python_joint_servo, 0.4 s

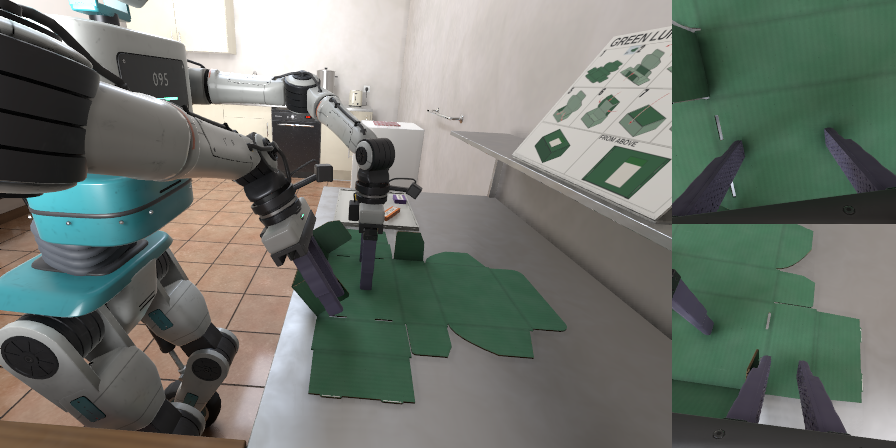R joints 93 42 -110 125 50 -73 93, 470 -153 68, 50 0 -87, -1 -100 0, 34. L joints 91 7 -112 66 100 -70 56, 533 37 15, 1 0 -100, -1 -100 0, 105. Torso joints 329. Camera 479 -612 398, -2 92 -39, 100 5 5
right.servo_j([1.622, 0.736, -1.925, 2.182, 0.873, -1.273, 1.630])
right.gripper.move(0.034)
left.servo_j([1.585, 0.131, -1.958, 1.151, 1.744, -1.223, 0.974])
left.gripper.move(0.105)
torso.move(0.329)

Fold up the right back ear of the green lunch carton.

right.servo_j([1.644, 0.712, -1.864, 1.768, 1.368, -1.191, 1.130])
right.gripper.move(0.072)
left.servo_j([1.565, 0.126, -1.968, 1.138, 1.744, -1.211, 0.968])
torso.move(0.328)
